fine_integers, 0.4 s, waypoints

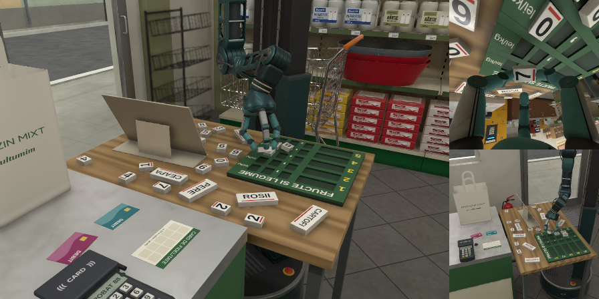R 169 291 75, 13 46 -88, -56 77 32, 46, tips 0 -29 152, 27 16 154, -29 17 152. Base. Camera 777 1031 500, -49 -76 -42, -84 54 0
16924,29121,7465,-7867,27042,6031,4583,0,-2890,15223,2747,1586,15384,-2860,1651,15230,0,0,0

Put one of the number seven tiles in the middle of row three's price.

10458,29366,6639,-17155,24905,3052,3085,0,-2497,15094,2201,1288,15216,-2890,1699,15237,-22,-1,4
